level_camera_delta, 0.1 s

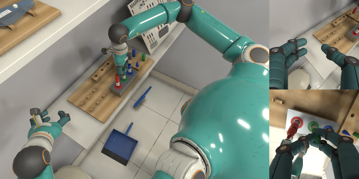R -66 663 574, -1 99 13, 23 -12 97, 0, tips 0 -7 143, 12 10 146, -12 -3 142. L -285 567 294, -21 57 79, 97 2 24, 29, tips 0 24 145, 12 -23 146, -12 -22 146. Base. Camera 790, -1 82 57, 100 2 0

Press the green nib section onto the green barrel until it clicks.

R502520501499500498500t500524485i500476489m500488493 L499500501500500500501t500500500i500499500m500500500 B500500500
